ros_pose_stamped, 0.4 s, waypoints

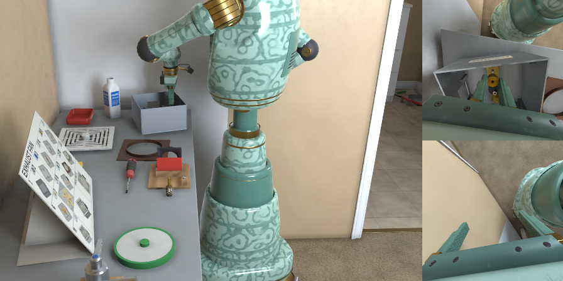R 12 -276 799, -29 -20 -94, -1 98 -21, 110. L 347 -60 882, -1 -1 -100, -31 95 -1, 24. Base. Camera -425 1743 1579, 28 -87 -41, -95 -32 2
right_pose: {position: {x: 0.0122, y: -0.2762, z: 0.7991}, orientation: {x: -0.012, y: -0.984, z: 0.105, w: 0.146}}
right_gripper: {position: 0.1100}
left_pose: {position: {x: 0.3469, y: -0.0597, z: 0.8819}, orientation: {x: 0.157, y: -0.988, z: 0.005, w: 0.004}}
left_gripper: {position: 0.0235}
base: {forward: 0.0000, left: 0.0000, turn_left: 0.000}

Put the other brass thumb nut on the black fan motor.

right_pose: {position: {x: 0.0121, y: -0.2763, z: 0.7990}, orientation: {x: -0.012, y: -0.984, z: 0.105, w: 0.146}}
left_pose: {position: {x: 0.3474, y: -0.0575, z: 0.8500}, orientation: {x: 0.155, y: -0.988, z: 0.007, w: 0.002}}
left_gripper: {position: 0.0129}
base: {forward: 0.0000, left: -0.0001, turn_left: 0.000}
